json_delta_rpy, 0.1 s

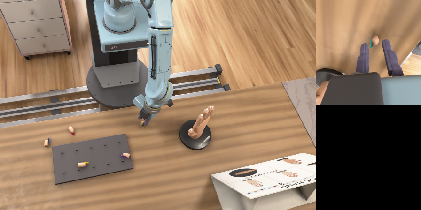R 631 6 47, 14 -23 -96, -87 -50 -1, 24. Base. Camera 1141 -174 1129, -46 20 -87, 23 97 10

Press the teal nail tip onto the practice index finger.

{"arm": {"position": {"x": -0.4, "y": -0.4, "z": -6.6}}}
